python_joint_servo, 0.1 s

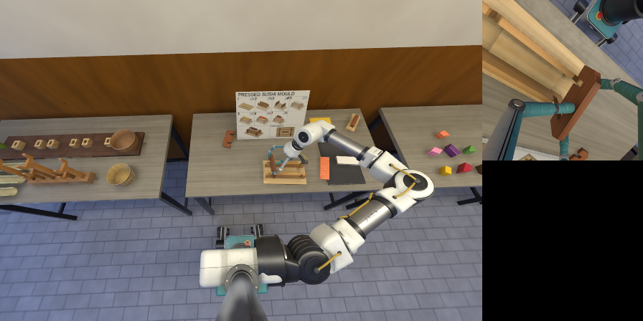R joints 117 64 -124 105 -68 68 118, 473 -224 117, -2 28 -96, -8 96 28, 77, tips 0 15 188, 50 32 200, -51 33 199. Torso joints 333. Base. Camera 81 -13 1017, 43 -2 -90, -5 -100 -1
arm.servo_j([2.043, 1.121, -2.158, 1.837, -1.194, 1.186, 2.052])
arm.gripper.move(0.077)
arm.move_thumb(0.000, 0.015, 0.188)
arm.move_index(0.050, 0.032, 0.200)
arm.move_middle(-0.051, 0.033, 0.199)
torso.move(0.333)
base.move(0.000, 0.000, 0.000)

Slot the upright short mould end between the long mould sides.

arm.servo_j([2.064, 1.145, -2.167, 1.888, -1.241, 1.156, 2.247])
arm.gripper.move(0.063)
arm.move_thumb(0.000, 0.034, 0.177)
arm.move_index(0.044, 0.015, 0.199)
arm.move_middle(-0.045, 0.015, 0.199)
